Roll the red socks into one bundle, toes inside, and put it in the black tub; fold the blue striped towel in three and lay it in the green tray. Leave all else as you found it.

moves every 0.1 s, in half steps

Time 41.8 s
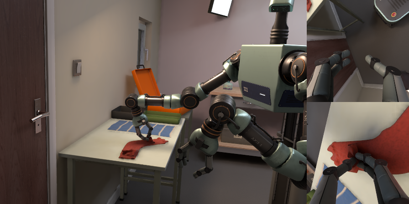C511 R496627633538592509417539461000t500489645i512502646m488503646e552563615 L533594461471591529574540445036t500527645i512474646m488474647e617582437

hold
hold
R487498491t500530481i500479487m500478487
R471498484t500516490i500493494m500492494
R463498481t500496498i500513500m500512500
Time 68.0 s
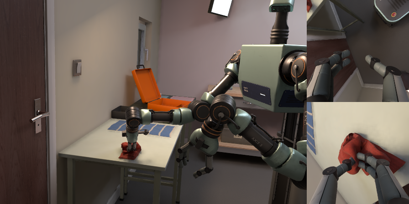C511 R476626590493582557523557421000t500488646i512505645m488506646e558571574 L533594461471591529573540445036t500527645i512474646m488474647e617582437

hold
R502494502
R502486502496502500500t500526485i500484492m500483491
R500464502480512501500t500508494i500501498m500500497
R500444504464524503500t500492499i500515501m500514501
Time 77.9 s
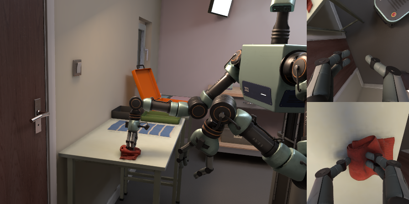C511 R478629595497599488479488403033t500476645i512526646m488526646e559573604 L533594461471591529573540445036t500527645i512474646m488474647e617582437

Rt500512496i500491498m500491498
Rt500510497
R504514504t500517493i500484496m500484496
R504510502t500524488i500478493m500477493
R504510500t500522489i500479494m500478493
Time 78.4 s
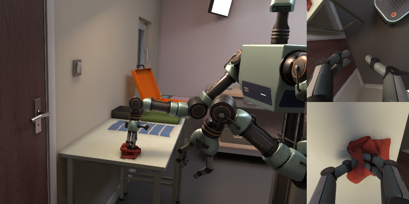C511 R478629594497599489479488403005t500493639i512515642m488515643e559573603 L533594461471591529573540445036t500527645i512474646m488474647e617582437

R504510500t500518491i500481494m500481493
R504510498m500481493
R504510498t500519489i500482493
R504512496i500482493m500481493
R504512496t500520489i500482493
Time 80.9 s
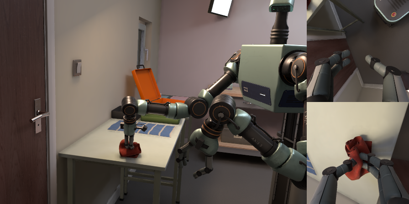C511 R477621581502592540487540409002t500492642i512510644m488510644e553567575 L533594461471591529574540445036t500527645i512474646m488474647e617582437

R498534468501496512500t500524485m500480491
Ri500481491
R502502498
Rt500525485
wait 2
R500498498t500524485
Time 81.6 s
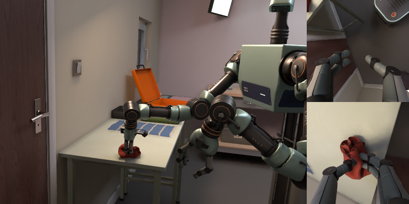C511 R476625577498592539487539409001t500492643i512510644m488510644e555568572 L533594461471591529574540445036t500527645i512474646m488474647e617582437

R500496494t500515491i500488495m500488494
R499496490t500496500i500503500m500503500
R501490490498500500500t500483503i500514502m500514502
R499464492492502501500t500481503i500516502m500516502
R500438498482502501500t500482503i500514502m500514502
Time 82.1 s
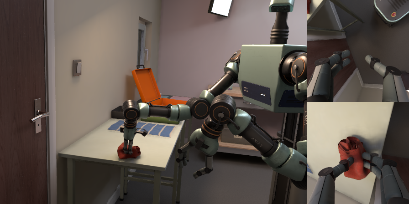C511 R476623575498592538487538408018t500482644i512518645m488518646e555567571 L533594461471591529574540445036t500527645i512474646m488474647e617582437

R504436524470504500500t500492501i500506501m500506501
R510452549460504497500t500499500
R511472571456504497500
R512484577456504499500i500499500
R510494551472502498500
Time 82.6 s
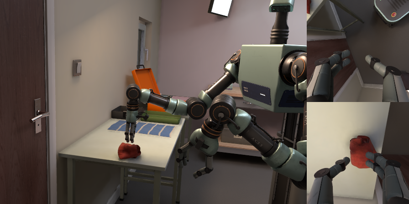C511 R477611586499600505483505402037t500472646i512527647m488527647e555571591 L533594461471591529573540445036t500527645i512474646m488474647e617582437

R503496520488500499500
hold
hold
hold
hold
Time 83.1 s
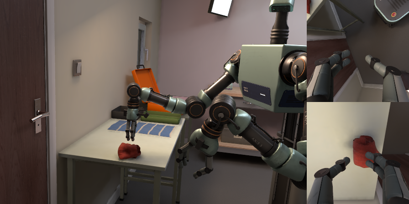C511 R478611588500600500483500401037t500472646i512526647m488527647e555571595 L533594461471591529574540445036t500527645i512474646m488474647e617582437

hold
hold
R500480476500504500500t500494500i500507500m500506500
R499464452498510498500t500486500i500515500m500515500
R497462430498514498500t500478500i500523500m500522500
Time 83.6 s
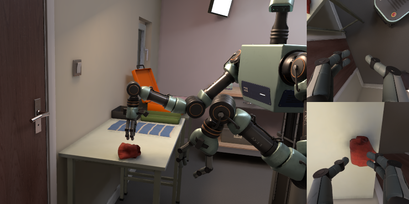C511 R477608583500600499480499402048t500467646i512532647m488532647e554570592 L533594461471591529574540445036t500527645i512474646m488474647e617582437

R496472422500516498500t500474500i500526500m500526500
R496476418498516498500t500478499i500522499m500522499
R494476418498516498500i500514499m500514499
R496478418498516498500
R496478420498514498500t500498500
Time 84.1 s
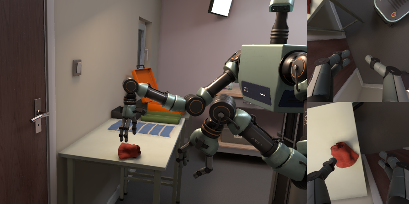C511 R476602562502600498466499406104t500439645i512560647m488560647e550564577 L533594461471591529574540445036t500527645i512474646m488474647e617582437

R496478420498516500500
R496476418498516500500
R496478420498516498500
R496476418498516498500
R496478422498516498500
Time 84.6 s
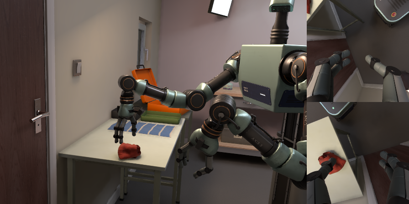C511 R474596541503600496453498412106t500438645i512561646m488561647e547556565 L533594461471591529574540445036t500527645i512474646m488474647e617582437

R496478424498514498500
R499486452498510500500
hold
hold
hold
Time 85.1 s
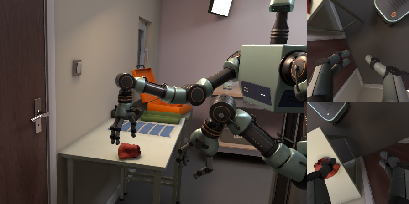C511 R474594530503600495447497415106t500438645i512561646m488561647e546550560 L533594461471591529574540445036t500527645i512474646m488474647e617582437

hold
R502496502
hold
hold
hold
hold
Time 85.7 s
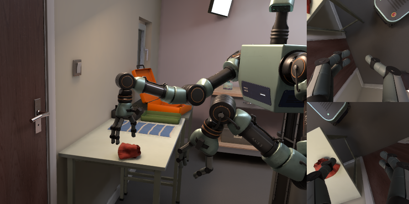C511 R474593530503600495447497415106t500438645i512561646m488561647e546550560 L533594461471591529574540445036t500527645i512474646m488474647e617582437

B499495502
B497487506
B495477511
B493468515
B491459518
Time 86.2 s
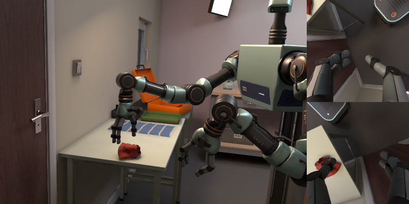C511 R474593534503600495449497414106t500438645i512561646m488561647e546550566 L536594466471591528575540448036t500527645i512474646m488474647e620582445

B489451522
R502498504 B488445525
B487440528
B486435530
B485431532
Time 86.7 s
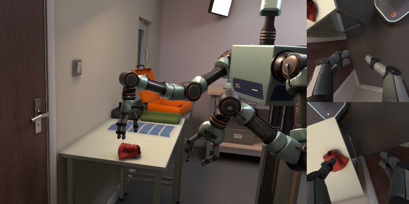C511 R476594549504600495457497410106t500438645i512561646m488561647e545550587 L544594487468591525579540455036t500527645i512474646m488474647e630582473

B485429532
B485428533
B485429533
B486431532
B487435530
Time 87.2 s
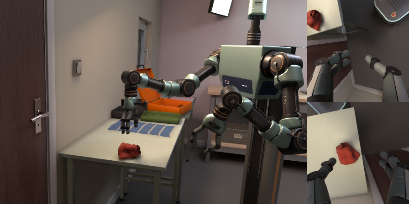C511 R477593568504600496468497405106t500438645i512561646m488561647e540550613 L551594515465591521584540464036t500527645i512474646m488474647e639582510

B487440528
B488447525
B490453521
B491459518
B493469514
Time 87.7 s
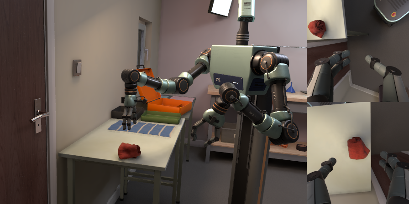C511 R476593582505600496477497403106t500438645i512561646m488561647e535549632 L554594535464591518587540472036t500527645i512474646m488474647e642582538

B495478511
B497489506
hold
hold
hold
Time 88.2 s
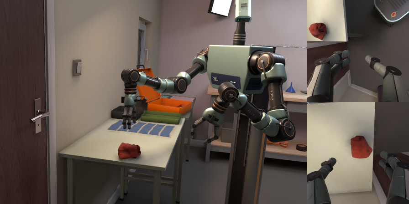C511 R476593585505600496479497402106t500438645i512561646m488561647e534550637 L555594539463591517588540473036t500527645i512474646m488474647e643582545

hold
hold
hold
R502506504e498504500 L502506502e496510502
R502522502e498520500 L502522500e496524502
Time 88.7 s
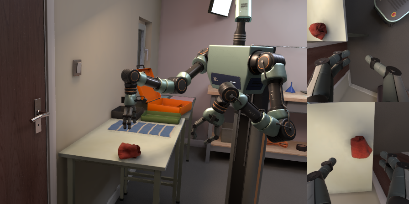C511 R476594585505600496479497402106t500438645i512561646m488561647e534550637 L555594539463591517588540473036t500527645i512474646m488474647e643582545

R502540502e498534500 L502540502e496540502
R500550502e498542500 L500548502e498548506
R500550502e498544500 L500550502e498548506
R500546504e498542500 L500546502e498546504
R502540504e498540500 L502540502e496544500
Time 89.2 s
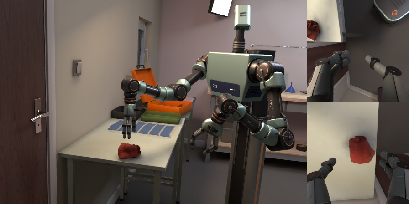C511 R476606585505600496479497402106t500438645i512561646m488561647e534561637 L555607539463591518588540473036t500527645i512474646m488474647e643594546

R502528502e496536498 L502528502e492540495
Le492524495
hold
hold
hold
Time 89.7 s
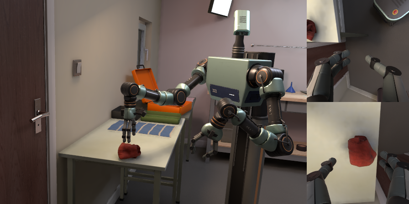C511 R476610585505600496479497402106t500438645i512561646m488561647e534566637 L555610539463591517588540473036t500527645i512474646m488474647e643599545

R502500504
R502506500t500497500i500503500m500503500
R505532488502498506500
R508558475505498510500
R509576479505498508500
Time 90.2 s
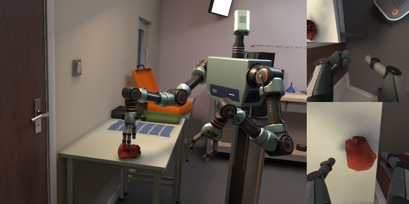C511 R477616582502600498479498402111t500435645i512563646m488563647e536566635 L555611539463591517588540473036t500527645i512474646m488474647e643599545

R503576492
R502566500
R500546504
R502524504
hold
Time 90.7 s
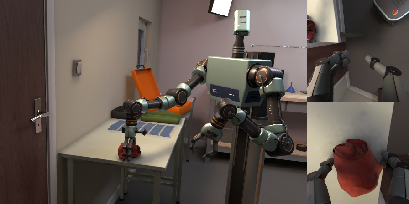C511 R477631581500600499480499402112t500435645i512564646m488563647e535566635 L555611539463591517588540473036t500527645i512474646m488474647e643599545

R502498502
hold
hold
Rt500511500i500489500m500490500
Rt500525503i500476502m500476502
Rt500531503i500476502m500476502
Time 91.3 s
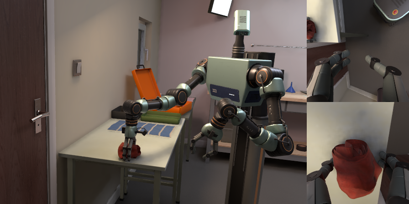C511 R477631580500600499480499402092t500444646i512553647m488554647e535566635 L555611539463591517588540473036t500527645i512474646m488474647e643599545

Rt500531500i500480501m500479501
R502502502500500500500t500530497i500482500m500481500
Rt500530495i500482500m500482500
Rt500529491i500483499m500483499
Rt500519494i500484498m500483498
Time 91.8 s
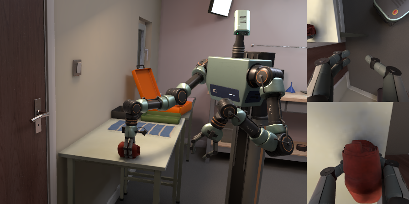C511 R477631580500600499480499402019t500489644i512525648m488526649e535565635 L555611539463591518588540473036t500527645i512474646m488474647e643599545

Rt500503500i500487498m500482497
Rt500495503m500482496
Rt500495503m500482496
Rm500482494
Rm500491497
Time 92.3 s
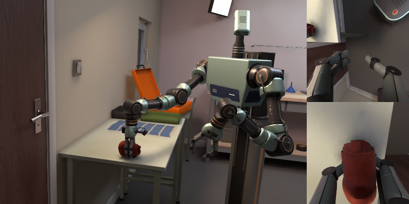C511 R477631580500600499480499402009t500486646i512514647m488511647e535566635 L555611539463591518588540473036t500527645i512474646m488474647e643599545

Rm500498499
Rm500501500
R500482504
R500456502
R498424502498500502500
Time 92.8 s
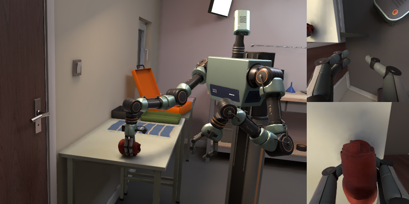C511 R476627580500600499480499402011t500486646i512514647m488513647e535566635 L555611539463591518588540473036t500527645i512474646m488474647e643599545

R498402504
R494400525498502504500
R488408553497504508500
R482438584493506515500
R477470602491508519500
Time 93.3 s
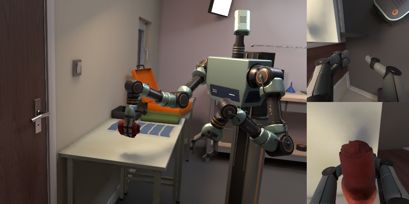C511 R474605589493600495478494403011t500486646i512514647m488513648e538572638 L555611539463591518588540473036t500527645i512474646m488474647e643599545

R476492614487508521500
R481498620484508523500
R485498621481508519500
R489496619481508513500
R489496621482506505500
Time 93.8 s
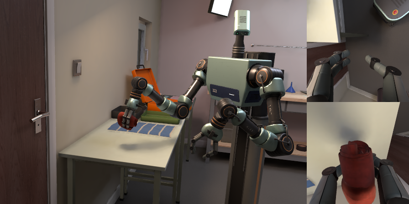C511 R468604619476595482473476407011t500486646i512513647m488513648e542591661 L555611539463591518588540473036t500527645i512474646m488474647e643599545

R493496621486504499500
R497496621491504493500
R501496618495506488500
R502496616501506486500
R503496618505506484500
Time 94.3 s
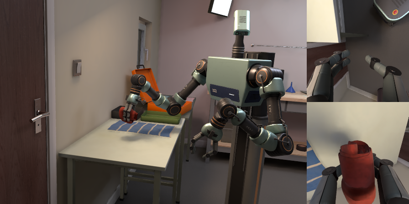C511 R467604650480595477467471410011t500486646i512513647m488513648e535591699 L555611539463591518588540473036t500527645i512474646m488474647e643599545

R503496618509508483500
R500496616511508483500
R498494616513508485500
R496496615515508485500
R494496613515508487500
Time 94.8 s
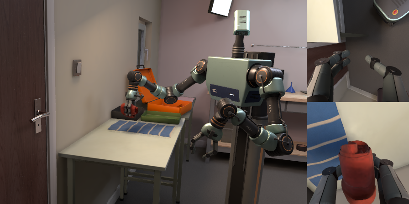C511 R467603680493599488458486410011t500486646i512513647m488513648e533577726 L555611540463591517588540473036t500527645i512474646m488474647e643599545

R490496617515508485500
R488494615515508487500
R488494615513510487500
R488496617511510489500
R488496617509508491500t500502499
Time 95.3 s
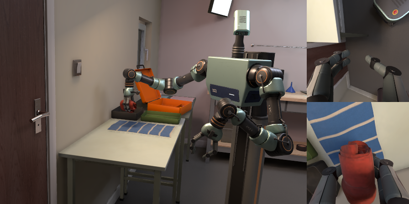C511 R464603707503600498451500413011t500486646i512513647m488513647e533564739 L555611539463591517588540473036t500527645i512474646m488474647e643599545

R488496617507508491500
R488496617506508494500
R488494617504508496500
R490494615504508498500
R490494617504508498500
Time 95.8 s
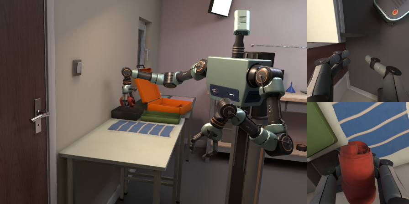C511 R460602741510599503444508417011t500485646i512513647m488513647e533554745 L555611540463591517588540473036t500527645i512474646m488474647e643599545

R490496615504508498500
R492496609502508500500
R493496597502508500500
R494494585504506500500
R497496548
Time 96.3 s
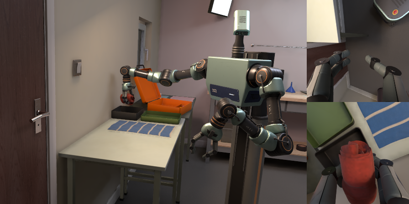C511 R458602768512599502439509422011t500485646i512513647m488513647e526550739 L555610540463591517588540473036t500527645i512474646m488474647e643599545

R499496516
hold
hold
hold
hold
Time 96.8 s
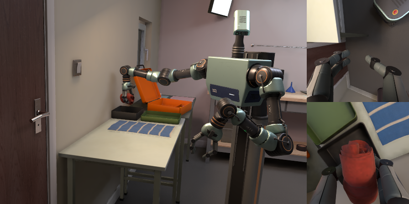C511 R457602770512599504439510422011t500485646i512513647m488513647e524549738 L555611540463591517588540473036t500527645i512474646m488474647e643599545

R504498496
R506496494
R506494494
hold
hold
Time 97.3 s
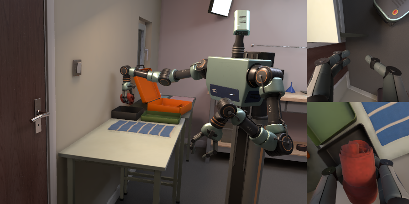C511 R458601769512599504439510422011t500485646i512513647m488513647e525549739 L555610540463591517588540473036t500527645i512474646m488474647e643599545

hold
R501516536511500507500
R499540570521500513500
R501566572521500517500
R502580550515498517500
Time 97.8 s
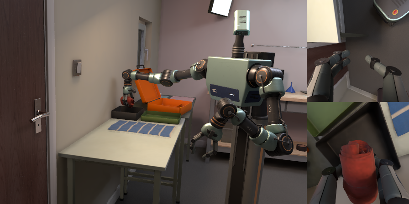C511 R457612781503599515438514423011t500485646i512513647m488513647e528551741 L555610540463591517588540473036t500527645i512474646m488474647e643599545

R502584528509498515500
R501576510503500514500
R500562502501500510500
R502546502501500508500
R502524500
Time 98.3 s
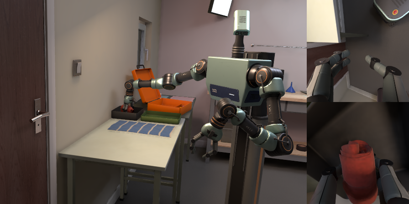C511 R456628784495598518437510423011t500485646i512513647m488513647e532557742 L555611540463591517588540473036t500527645i512474646m488474647e643599545

hold
hold
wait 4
R504496502
hold
hold
